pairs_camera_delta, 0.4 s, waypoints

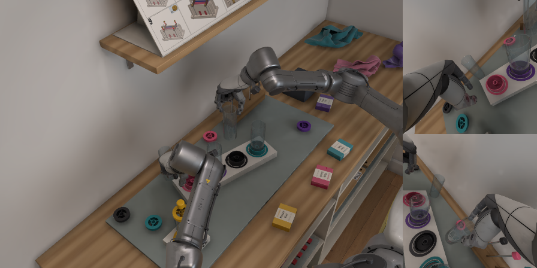R 96 -82 1345, 6 72 70, -94 -20 28, 29, tips 13 18 134, 16 78 136, 7 49 67, -11 47 60. L -73 142 1229, 6 72 69, 56 55 -62, 9, tips 16 -33 134, 17 -68 136, 7 -47 81, -11 -44 71. Base. Camera 1084, -6 -72 -69

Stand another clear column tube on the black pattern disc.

R: position x=+15 y=+49 z=-51 rotation rx=-0.4 ry=+0.2 rz=-0.3 grip=-15 thumb thumb_x=+1 thumb_y=+16 thumb_z=-3 index index_x=+3 index_y=-17 index_z=-4 middle middle_x=+0 middle_y=+0 middle_z=+0 ring ring_x=+0 ring_y=-1 ring_z=+0 | L: position x=+0 y=+0 z=+0 grip=-1 thumb thumb_x=+0 thumb_y=+0 thumb_z=+0 index index_x=+0 index_y=+1 index_z=+0 middle middle_x=+0 middle_y=+1 middle_z=+0 ring ring_x=+0 ring_y=+0 ring_z=+0 | base forward=+0 left=+0 turn_left=+0.0
